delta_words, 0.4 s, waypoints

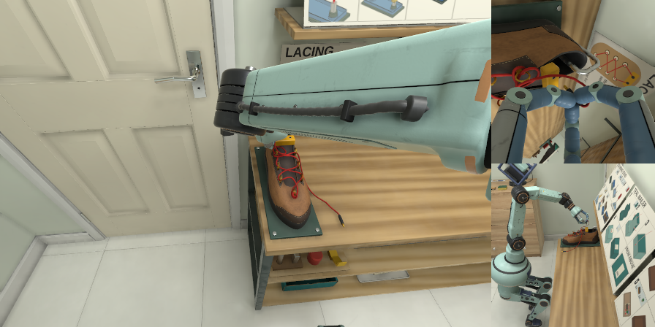R 81 314 435, 33 64 70, 27 -77 58, 1, tips 0 -5 130, 9 4 134, -9 4 133. Base. Head -5 46. Camera 1305, 0 72 70, 100 0 0

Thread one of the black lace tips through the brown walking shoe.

R right 7 down 3 away 3 tipaway 2 tipright 1 close 1t500505497i486493489m513494490 B500500500 E499500
